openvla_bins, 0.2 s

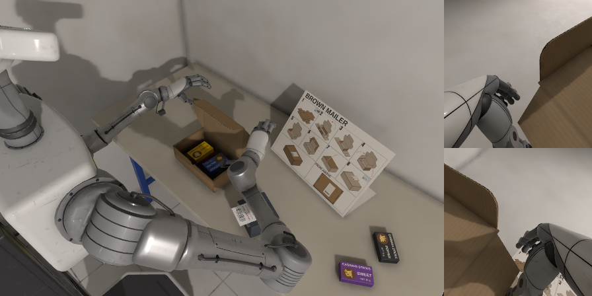R 152 -39 1165, 38 -8 92, 26 -95 -19, 84, tips 10 1 134, 25 101 136, 6 101 135, -11 101 131. L -90 -230 1346, 72 19 67, -57 70 42, 84, tips 10 -1 134, 25 -101 135, 7 -101 135, -11 -102 131. Base. Camera 1890, -1 -68 -73

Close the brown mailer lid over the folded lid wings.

116 133 124 126 126 130 207 128 128 128 128 128 128 128 128 128 128 128 128 121 137 122 126 127 130 207 128 128 128 128 128 128 128 128 128 128 128 128 128 128 128
